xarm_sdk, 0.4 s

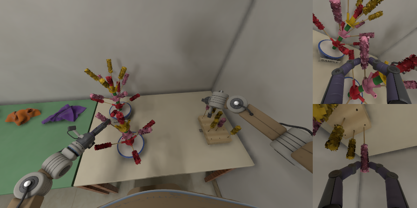R 555 -391 208, 58 -33 -74, 50 87 0, 16, tips 0 -17 145, 0 15 146. L 438 206 260, 83 -53 -17, -28 -66 70, 14, tips 0 15 145, 0 -16 146. Base. Head -6 49. Camera 93 -8 764, 66 -7 -75, -10 -99 0
right.set_servo_cartesian([554.8, -391.0, 207.6, 179.6, 41.9, 150.1])
right.set_gripper_position(105)
right.move_thumb(0.0, -16.6, 144.7)
right.move_index(0.0, 15.5, 145.6)
left.set_servo_cartesian([438.1, 206.4, 259.8, 103.4, -43.8, 48.2])
left.set_gripper_position(95)
left.move_thumb(0.0, 15.1, 145.2)
left.move_index(0.0, -15.6, 145.7)
base.move(0.0, 0.0, 0.0)
head.move(-5.7, 48.6)

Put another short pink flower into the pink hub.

right.set_servo_cartesian([545.9, -369.9, 233.0, 180.7, 41.9, 150.6])
right.set_gripper_position(2)
right.move_thumb(0.0, -10.5, 142.5)
right.move_index(0.0, 6.2, 141.8)
left.set_servo_cartesian([438.0, 206.3, 259.6, 103.4, -43.8, 48.2])
left.set_gripper_position(142)
left.move_thumb(0.0, 19.8, 145.4)
left.move_index(0.0, -20.1, 145.8)
head.move(-5.8, 48.7)
